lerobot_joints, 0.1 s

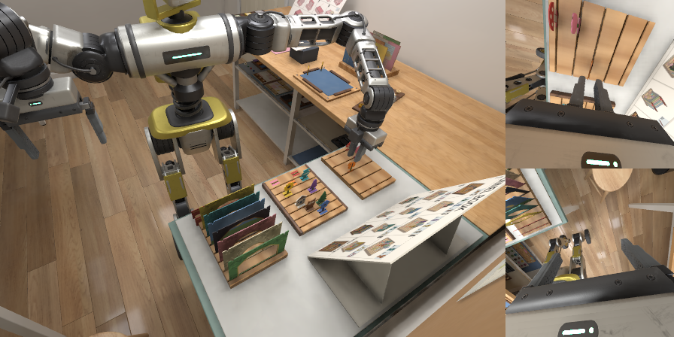R joints -6 119 29 126 -54 89 -135, 298 -286 340, 0 0 -100, 0 -100 0, 110. L joints 81 86 -95 107 86 -77 -61, 357 434 106, 0 0 -100, 99 13 0, 18. Torso joints 437. Base. Camera 795 -110 700, -62 27 -73, 38 92 2
{"right_j1.pos": -6.0, "right_j2.pos": 118.7, "right_j3.pos": 29.4, "right_j4.pos": 126.3, "right_j5.pos": -54.3, "right_j6.pos": 89.3, "right_j7.pos": -134.8, "right_grip.pos": 100, "left_j1.pos": 80.8, "left_j2.pos": 85.9, "left_j3.pos": -95.1, "left_j4.pos": 106.7, "left_j5.pos": 85.5, "left_j6.pos": -76.7, "left_j7.pos": -61.3, "left_grip.pos": 16, "t1.pos": 437.3, "forward.pos": 0.0, "left.pos": 0.0, "turn_left.pos": 0.0}

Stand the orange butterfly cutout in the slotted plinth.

{"right_j1.pos": -6.0, "right_j2.pos": 118.7, "right_j3.pos": 29.3, "right_j4.pos": 126.3, "right_j5.pos": -54.3, "right_j6.pos": 89.3, "right_j7.pos": -134.9, "right_grip.pos": 100, "left_j1.pos": 79.8, "left_j2.pos": 85.7, "left_j3.pos": -95.6, "left_j4.pos": 105.0, "left_j5.pos": 85.1, "left_j6.pos": -75.1, "left_j7.pos": -62.7, "left_grip.pos": 16, "t1.pos": 437.3, "forward.pos": -0.2, "left.pos": 0.0, "turn_left.pos": 0.0}
